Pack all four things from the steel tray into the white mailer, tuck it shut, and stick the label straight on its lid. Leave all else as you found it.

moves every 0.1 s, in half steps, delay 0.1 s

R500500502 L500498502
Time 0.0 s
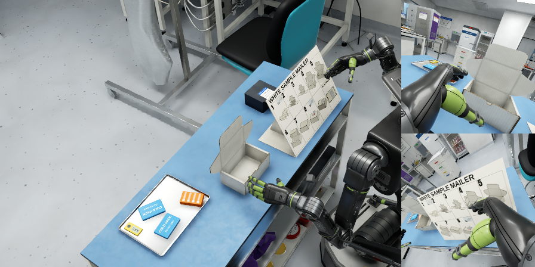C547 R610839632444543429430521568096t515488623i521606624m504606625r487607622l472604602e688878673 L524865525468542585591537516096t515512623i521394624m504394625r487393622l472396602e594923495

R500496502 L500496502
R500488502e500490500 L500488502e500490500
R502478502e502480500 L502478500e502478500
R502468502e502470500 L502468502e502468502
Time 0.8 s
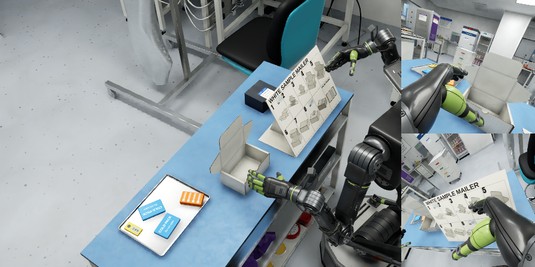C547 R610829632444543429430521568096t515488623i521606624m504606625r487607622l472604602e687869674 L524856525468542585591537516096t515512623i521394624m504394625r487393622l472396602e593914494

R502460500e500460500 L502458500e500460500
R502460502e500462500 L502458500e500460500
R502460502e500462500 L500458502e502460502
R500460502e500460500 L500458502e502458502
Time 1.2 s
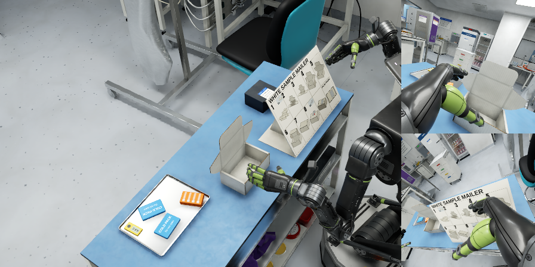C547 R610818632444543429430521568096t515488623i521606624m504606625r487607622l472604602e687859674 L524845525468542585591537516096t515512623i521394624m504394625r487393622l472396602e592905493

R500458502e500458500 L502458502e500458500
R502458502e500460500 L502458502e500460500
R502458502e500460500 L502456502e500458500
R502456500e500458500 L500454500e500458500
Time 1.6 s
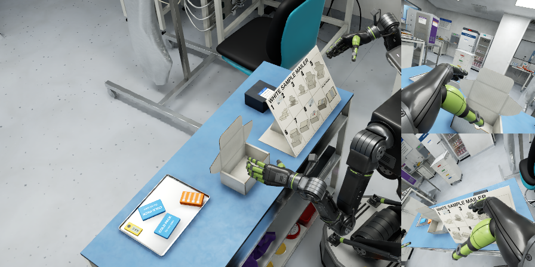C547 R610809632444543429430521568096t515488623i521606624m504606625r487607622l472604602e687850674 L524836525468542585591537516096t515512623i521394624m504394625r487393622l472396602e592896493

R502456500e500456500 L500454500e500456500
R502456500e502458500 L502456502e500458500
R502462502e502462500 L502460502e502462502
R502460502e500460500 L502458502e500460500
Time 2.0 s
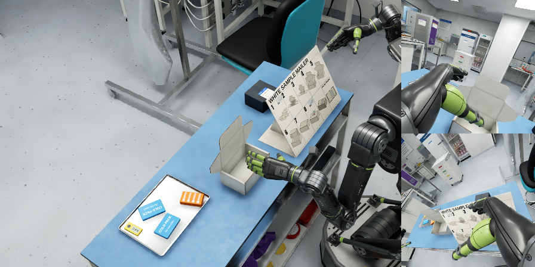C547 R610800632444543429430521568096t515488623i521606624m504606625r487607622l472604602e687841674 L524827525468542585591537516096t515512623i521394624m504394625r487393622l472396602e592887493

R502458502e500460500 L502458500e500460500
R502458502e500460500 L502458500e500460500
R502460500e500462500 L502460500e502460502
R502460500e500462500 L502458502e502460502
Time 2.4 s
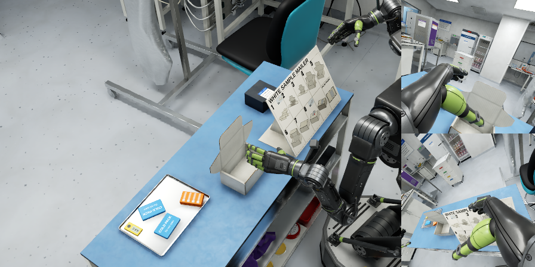C547 R610793632444543429430521568096t515488623i521606624m504606625r487607622l472604602e687832674 L524819525468542585591537516096t515512623i521394624m504394625r487393622l472396602e592878493

R502460500e502462500 L502460502e502460502
R502466502e504466498 L502464500e507464505
R502476502e506476497 L502474500e509472507
R502484502 L502484500e507484505
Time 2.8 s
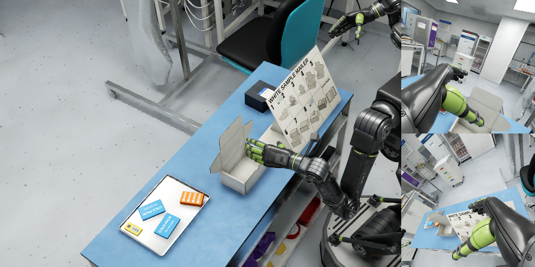C547 R610784632444543429430521568096t515488623i521606624m504606625r487607622l472604602e687824674 L524811525468542585591537516096t515512623i521394624m504394625r487393622l472396602e593869494

R502494500 Le500496502
hold
hold
hold
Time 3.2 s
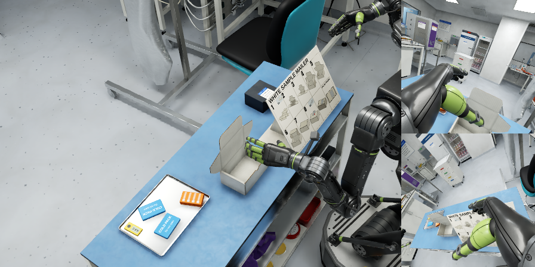C547 R610783632444543429430521568096t515488623i521606624m504606625r487607622l472604602e688822673 L524810525468542585591537516096t515512623i521394624m504394625r487393622l472396602e594868495

hold
B499501499
B497504497
B495510495
B492516492
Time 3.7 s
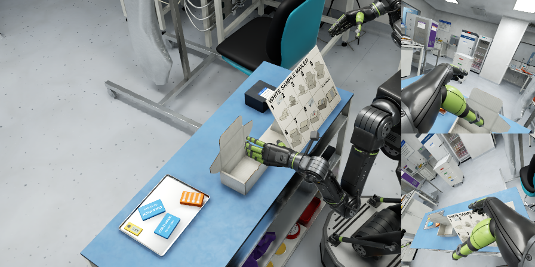C547 R610783632444542429430521568096t515488623i521606624m504606625r487607622l472604602e688822672 L524810525468542585592537516096t515512623i521394624m504394625r487393622l472396602e593867494

R499496492 L499500494 B488521488
B485526484
B482531482
B479536479
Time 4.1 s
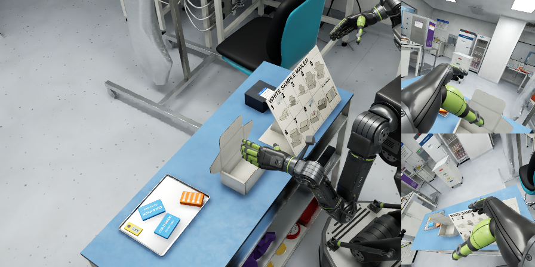C547 R609783625441542431432521571096t515488623i521606624m504606625r487607622l472604602e689822662 L519810521471542586592537513096t515512623i521394624m504394625r487393622l472396602e588868487

B477541477
B476545474
B474549472
B471552470
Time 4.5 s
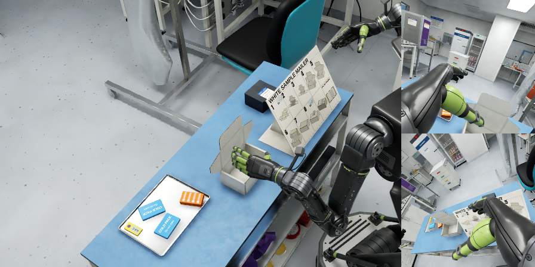C547 R608783610437542435437521575096t515488623i521606624m504606625r487607622l472604602e689822642 L511809512477542588593537507096t515512623i521394624m504394625r487393622l472396602e576868474

B469555469
B468558467
B467561465
B466563464
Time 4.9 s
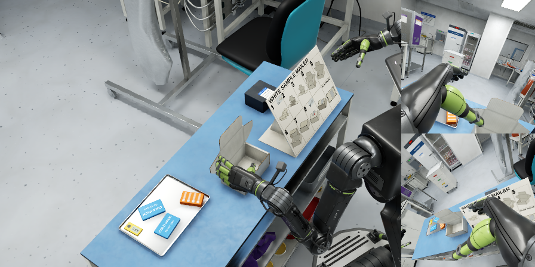C547 R603783590431542442445521581096t515488623i521606624m504606625r487607622l472604602e687822614 L497809502485542590593537498096t515512623i521394624m504394625r487393622l472396602e559867458

L498500498 B466564464
B465564464
B465564464
B465564463
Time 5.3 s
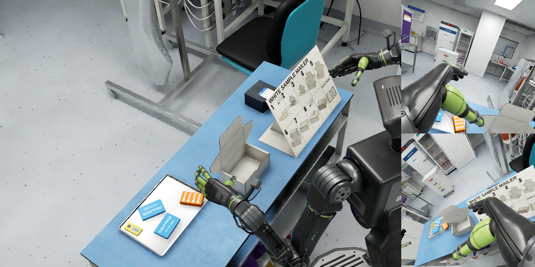C547 R595783566425543450454521586096t515488623i521606624m504606625r487607622l472604602e681822582 L480810491495542591592537488096t515512623i521394624m504394625r487393622l472396602e537867441

B466564463
B466563464
B467562465
B468559467
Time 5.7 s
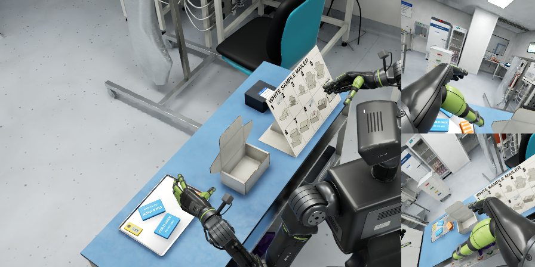C547 R585783545420543458464521591096t515488623i521606624m504606625r487607622l472604602e672822551 L462810482505542591590537477096t515512623i521394624m504394625r487393622l472396602e514867426

B469557468
B471553469
B473550471
B474546474
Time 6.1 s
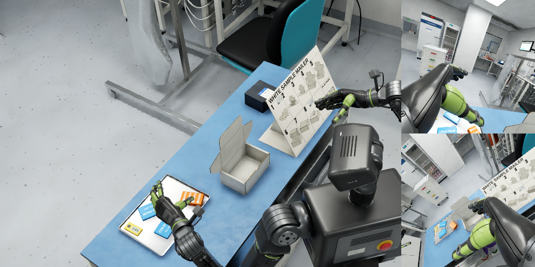C547 R573783526416543466473521594096t515488623i521606624m504606625r487607622l472604602e662822524 L445810476514542590588537469096t515512623i521394624m504394625r487393622l472396602e491867416

B477542476
B479537478
B482533481
B484527485
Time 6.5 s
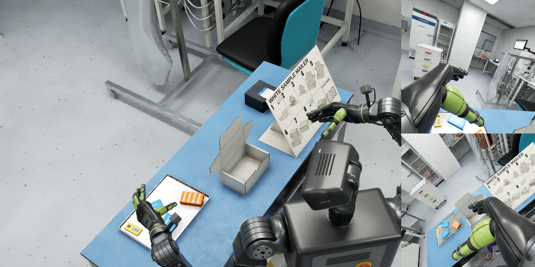C547 R564783513414543473480521596096t515488623i521606624m504606625r487607622l472604602e652822504 L432810473521542588585537462096t515512623i521394624m504394625r487393622l472396602e474867409

B487522487
B490517490
B494512493
B497506497
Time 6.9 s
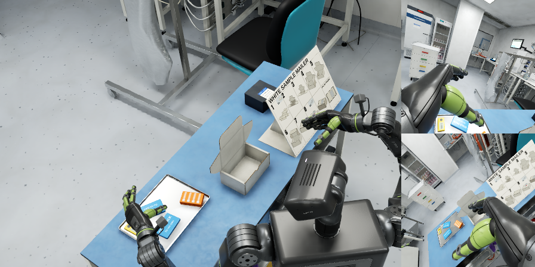C547 R558783506413543476484521596096t515488623i521606624m504606625r487607622l472604602e646822494 L425810471525542587583537459096t515512623i521394624m504394625r487393622l472396602e464867406

hold
hold
hold
hold
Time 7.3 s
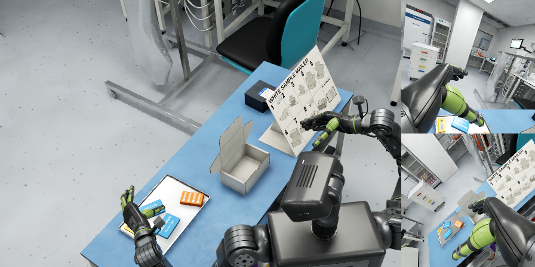C547 R558783506413543477484521597096t515488623i521606624m504606625r487607622l472604602e645822492 L424810471525542587583537458096t515512623i521394624m504394625r487393622l472396602e462867405

hold
hold
hold
hold
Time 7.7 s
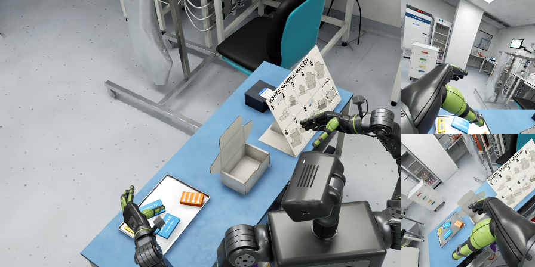C547 R557783506413543477484521596096t515488623i521606624m504606625r487607622l472604602e644822493 L424810471525542587583537458096t515512623i521394624m504394625r487393622l472396602e462867405

hold
Lt500503499i500496498m500498499
Lt500511495i500486493m500491496r500495498l500498499
Lt500518489i500481488m500485491r500489494l499493495
Lt499519487i500481487m500485489r500481487l498485488
Lt500513488i500487488m500486488l498484485
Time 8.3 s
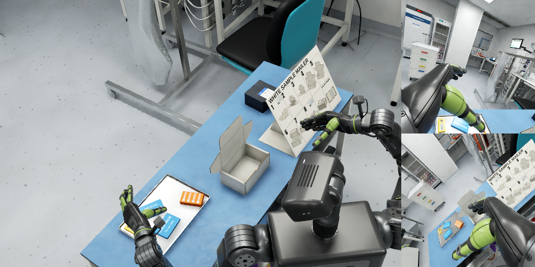C547 R557783506413543477484521597096t515488623i521606624m504606625r487607622l472604602e644822492 L424810471525542587583537458096t515520620i521388621m504388623r487390620l472394601e462867405

Lt503507493r500492493l499489489
Lt501503497m500494495r500494494
Ll499496496
L504500502t498496504i500507506m500506505r500507506l501506506
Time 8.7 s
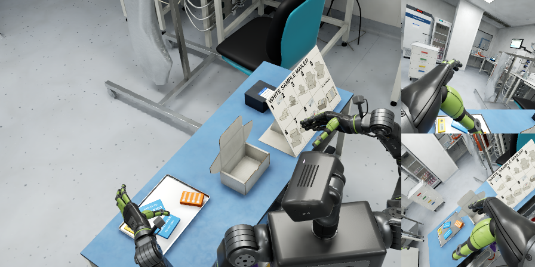C547 R557783506413543477484521597096t515488623i521606624m504606625r487607622l472604602e644822492 L424810471525542587583537458096t517536607i521371608m504372609r487373608l471380590e462867405

L516508521496500500500t499488509i500513510m500512510r500511509l501512510
L528518546490500501500t500488509i500513510m500512509r500512509l501512510
L542528571484500501500t500490507i500513509m500512509r500512508l501511508
L550536584482500500500t500494504i500513508m500512508r500511507l501510507
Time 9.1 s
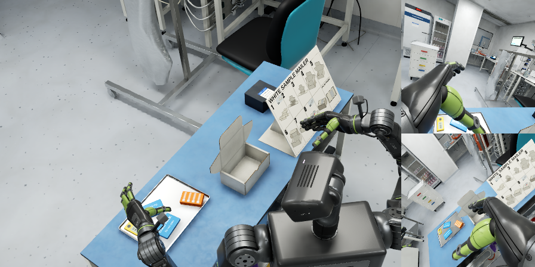C547 R557783506413543477484521597096t515488623i521606624m504606625r487607622l472604602e644822492 L427812476525545586583536457096t515527614i521381616m504381617r487381614l472390598e463868406

L554538590480500500500t500496502i500514506m500512506r500512505l501510506
L554538592480502502500t500496502i500515504m500513503r500512503l500507504
L556538589480502502500t500493504m500512501r500510501l500508504e486498545
L558538587482500502500t500492504i500513500m500512500r500513500l500510504
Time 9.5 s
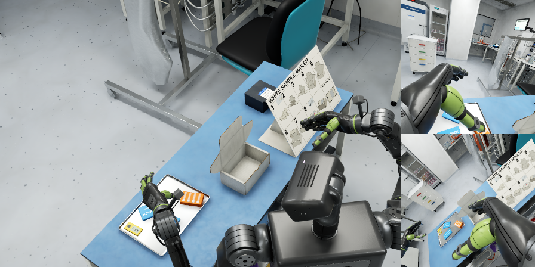C547 R557783506413543477484521597096t515488623i521606624m504606625r487607622l472604602e644822492 L438821495526557578582529452096t515519619i521399625m504396625r487396621l472402606e461868411

L567534580484500501500t500487504i500511500m500512500r500512500l500510503
L579530571486500501500t500487503i500510500m500512500r500512500l500511501
L592524558492500501500t500489501i500511500m500512500r500512500l500511500
L600520545494500501500t500488500i500511500m500512500r500512500l500509499
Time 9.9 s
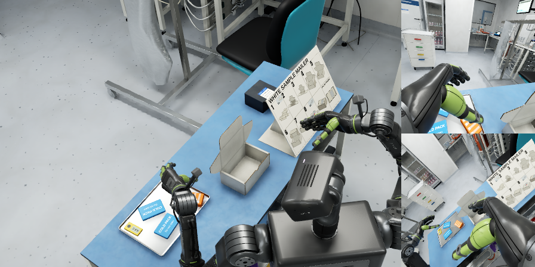C547 R557783506413543477484521597096t515488623i521606624m504606625r487607622l472604602e644822493 L450829511526565571582524448082t515508624i521412626m504410625r487410622l472414610e460867423

L606518539t500490500i500511500m500512500r500511500l500503500
L606520539496500500500t500489500i500505500m500505500r500505500l500503500
L602528539490502501500t500489500i500503500m500504500r500504500
L596536542486502499500t500489500r500502500
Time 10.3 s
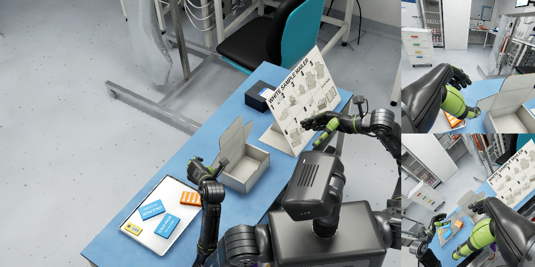C547 R558783506413543477484521597096t515488623i521606624m504606625r487607622l472604602e644822492 L474835523525569568582522448051t515492625i521427626m504426625r487425622l472424609e469870435

L590544546482502500500t500499500m500501500
L587550549478502500500t500493499i500505499m500503499e545492556
L583552551474502500500t500495500i500501500m500500499e523482558
L581554551474502500500t500492499i500503500m500502500e511474561
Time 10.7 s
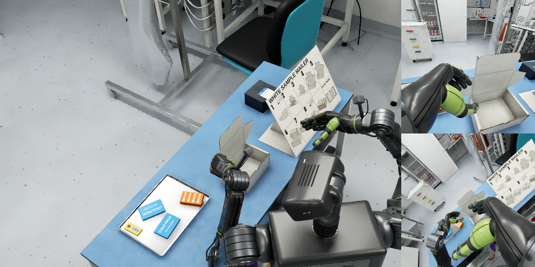C547 R558783506413543477484521597096t515488623i521606624m504606625r487607622l472604602e644822493 L494845533526577558582515445040t515484625i521429625m504428625r488427622l472425609e481870447

L581556549474502500500t500498500i500498500m500499500e504466566
L576554547476502500500i500498500e500462568
L562544541480500502500m500499500e505464558
L547534530484500499500t500501500e517476539
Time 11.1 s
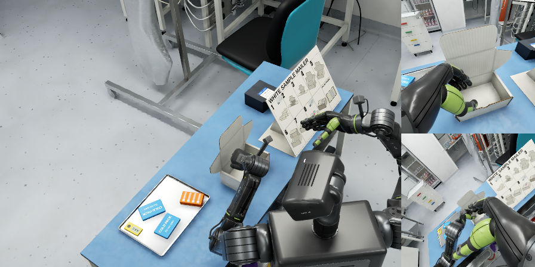C547 R558783506413543477484521597096t515488623i521606624m504606625r487607622l472604602e644822493 L512857543526587542581504442034t515478624i521429625m504428625r488427622l472425609e482863460

L525516514
L508502501
hold
hold
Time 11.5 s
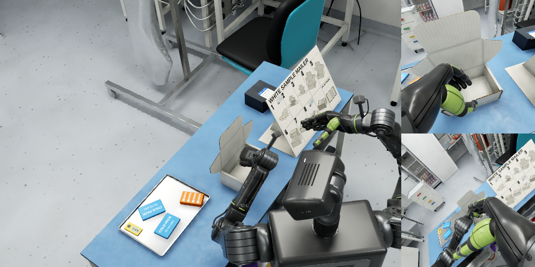C547 R558783506413542477484521596096t515488623i521606624m504606625r487607622l472604602e644822492 L518862548526590536581500442036t515479624i521428625m504428625r488427622l472425609e485860466

hold
hold
L498498498
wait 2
L496526498500502500500e487506489
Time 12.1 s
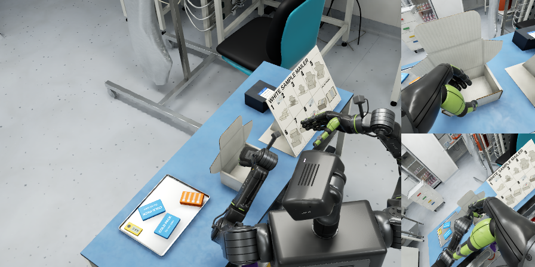C547 R558783506413542477484521596096t515488623i521606624m504606625r487607622l472604602e645822492 L518862547526590536581500442036t515479624i521428625m504428625r488427622l472425609e485860465

L492556499500504500500e476512478
L492564497500504500500e479514472
L494554499500504500500e488512475
L498548498e496512480
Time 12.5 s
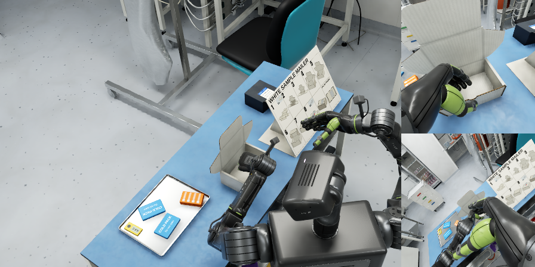C547 R558783506413543477484521596096t515488623i521606624m504606625r487607622l472604602e644822493 L517872547526590535580500440036t515479624i521428625m504428625r488427622l472425609e481862461

L500542498e499510484
L500524498
hold
hold
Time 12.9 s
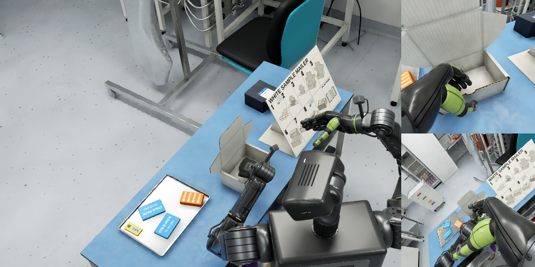C547 R558783506413543477484521596096t515488623i521606624m504606625r487607622l472604602e644822492 L517880548527590534579500439036t515479624i521428625m504428625r488427622l472425609e480864458

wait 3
L500496498
hold
L500496498
hold
hold
Lt500495500i500505500m500504500r500505500l500505500
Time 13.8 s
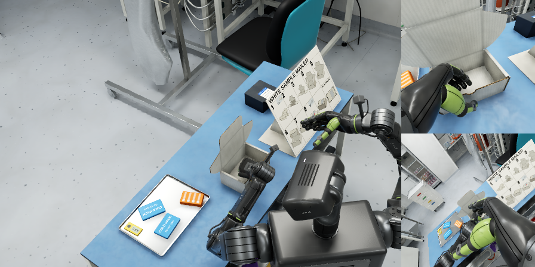C547 R558783506413543477484521596096t515488623i521606624m504606625r487607622l472604602e644822492 L517880547527590534579500439036t515479624i521428625m504428625r488427622l472425609e480864458

hold
L500498498i500505500m500504500r500505500l500505500
Lt500496500i500505500m500504500r500505500l500505500
Li500505500m500504500r500505500l500505500
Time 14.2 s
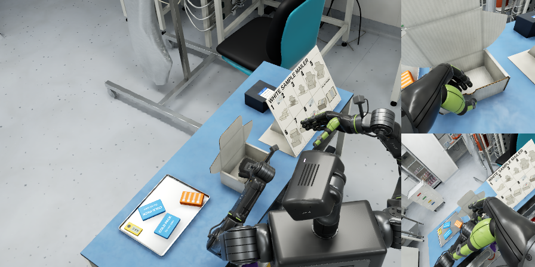C547 R558783506413543477484521596096t515488623i521606624m504606625r487607622l472604602e644822492 L517880547527590534579500439026t515474624i521433625m504432625r488433622l472431609e481864458

Lt500496500i500505500m500504500r500505500l500505500
Lt500496500i500505500m500504500r500505500l500506500
Lt500496500i500506500m500504500r500505500l500506500
Lt500496500i500506500m500504500r500505500l500506500
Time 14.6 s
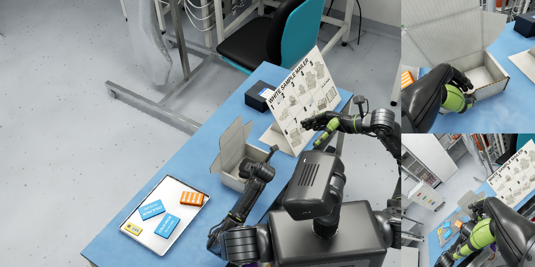C547 R558783506413543477484521596096t515488623i521606624m504606625r487607622l472604602e644822492 L517880547527590534579500439015t515469624i521440626m504438625r488440622l472438609e481864458

Lt500496500i500506500m500504500r500505500l500506500
Lt500495500i500506500m500504500r500505500l500506500
Lt500495500m500505500r500506500
Lt500495500i500503499m500505500
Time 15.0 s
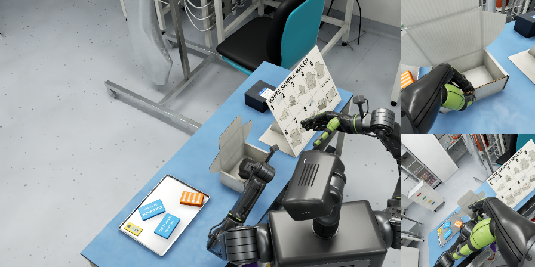C547 R558783506413543477484521596096t515488623i521606624m504606625r487607622l472604602e644822492 L517880547527590534579500439004t515465624i521447626m504443625r487446622l472446609e481864458

Lt499500500m500505500
L498498496t500497499i500503499m500499500l501503500
L493498487500506500500t500492498i500505499m500499500r500502499l501504500
L488498475500514500500t501487496i499507498m500501499
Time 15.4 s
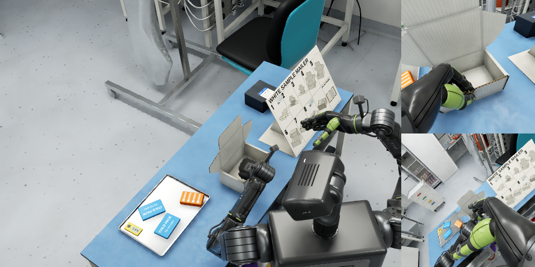C547 R558783506413543477484521596096t515488623i521606624m504606625r487607622l472604602e644822492 L517880547527590535579500439001t515464625i521448626m504447625r487449622l472448610e480864458

L481496466500522500500t501485495i499508497r501503499
L476496458500526500500t501487495i499509496
L474498456500528500500t501486495i499510496m500502499
L474498456500530500500r500502499
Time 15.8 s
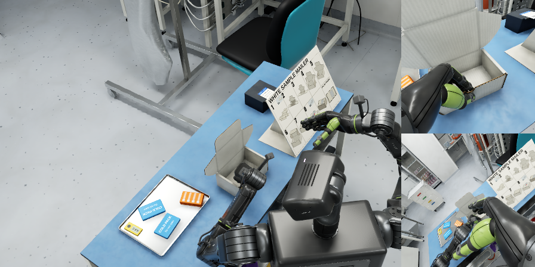C547 R558783506413542476484521596096t515488623i521606624m504606625r487607622l472604602e644822492 L513880539532590529567500426000t516462624i521448626m504447624r488450622l473451610e472865451

L474498458500530500500
L476498460500528500500e436478461
L479498466500524498500
L486498473500518498500
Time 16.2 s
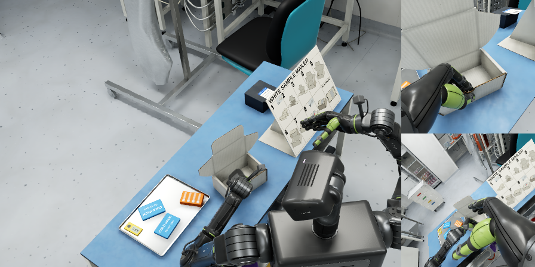C547 R558783506413543477484521596096t515488623i521606624m504606625r487607622l472604602e644822492 L508880530537590522550500413000t515462624i520448626m504448624r487450622l473451610e458862442

L493498485500510500500
hold
hold
hold
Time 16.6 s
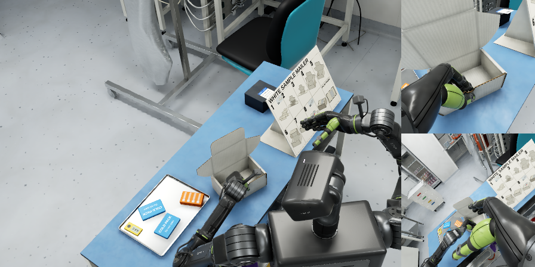C547 R558783506413543477484521596096t515488623i521606624m504606625r487607622l472604602e644822492 L507880528539590519544500410000t515462624i520448626m504448624r487450622l473451610e453859438

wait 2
L500498496500504500500
L501498494500508500500
L501498494500512500500
L501498492500514500500
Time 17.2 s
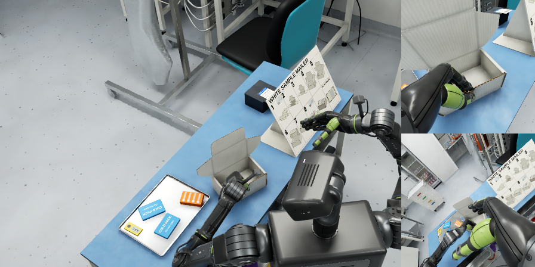C547 R558783506413543477484521596096t515488623i521606624m504606625r487607622l472604602e644822492 L507880527540590518542500409000t515462624i520448626m504448624r487450622l473451609e452859438

L501496494500512500500
L501496494500508500500
L502498496
hold
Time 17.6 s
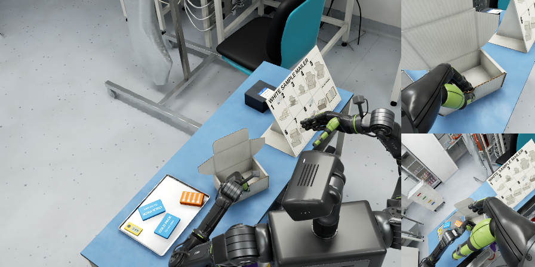C547 R558783506413543477484521596096t515488623i521606624m504606625r487607622l472604602e644822492 L507880526541590515534500406000t515462624i520448626m504448624r487450622l473451609e450857437

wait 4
L502498498
hold
hold
hold
Lt500493498i500506498m500501500r500501500
L500494498t500501500i500501500m500501500r500501500
L500486498t500502500i500498500m500498500r500498500l500498500
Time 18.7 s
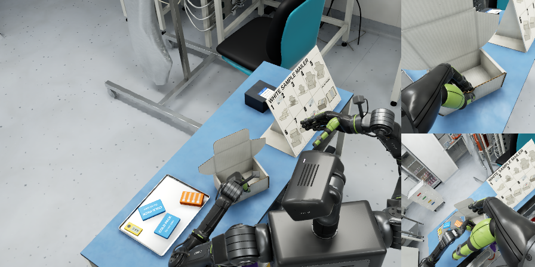C547 R558783506413543477484521596096t515488623i521606624m504606625r487607622l472604602e644822492 L507880526541590515534500406000t515462624i521448626m504448624r487450622l473451609e450857437

L500476498t500504500i500493501m500495500r500497499l500495500
L502460498t500509500i500487500m500489501r500488500l500488500
L498448496500502500500t500522499i500472497m500483500r500477501l498475500
L471446485500504504500t500530500i500467498m500472501r500466500l499473501
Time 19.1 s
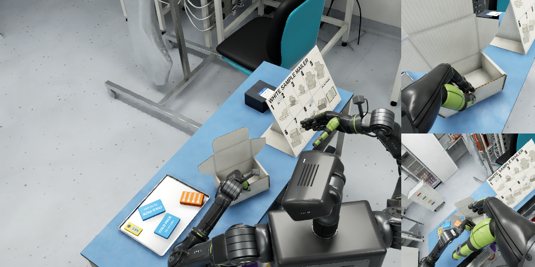C547 R558783506413543477484521596096t515488623i521606624m504606625r487607622l472604602e644822492 L507875526541590515534500406010t515467625i521443627m504442625r487445621l473445609e449856439

L443450471501508506500t500534499i500466499m500468501r501469501l500464495
L420466459501510508500t500531496i500471497m500462497r500468497l500466489
L408480454501512510500t500524494i500478495m500475497r500479497e420420431
L404488454501516514500t500513495m500484496r500483496l500488493
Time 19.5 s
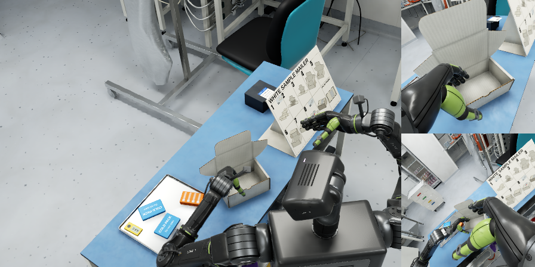C547 R558783506413542476484521596096t515488623i521606624m504606625r487607622l472604602e644822492 L496866521538592513529502404089t515507624i521401625m504403626r488404622l472402605e439847434

L408488458501518516500t500504498r500491497
L431492468501516516500
L452496478501514514500l500499499
L462498481501512512500r500499500
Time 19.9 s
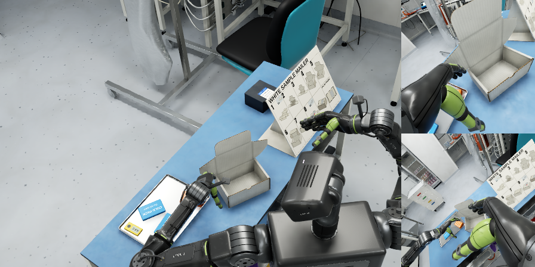C547 R557783506413543477484521597096t515488623i521606624m504606625r487607622l472604602e644822493 L477864512529595510517505402096t515518620i521388621m504388622r487387618l472390598e425826419

L464498483501512512500e482426480
L462498481501514514500e490444479
L454500480502522518500e499486466
L446504475502528524500e508524455
